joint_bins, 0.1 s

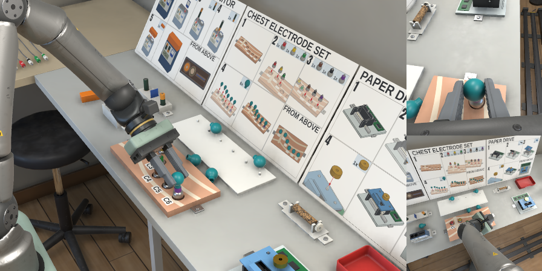R joints -45 18 -24 129 -55 57 138, 433 -17 908, 20 -75 -63, -97 -26 -1, 27. Torso joints 423. Camera -43 -967 1707, 42 73 -55, 86 -51 -2

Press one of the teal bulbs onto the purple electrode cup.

128 130 128 128 128 126 130 39 128
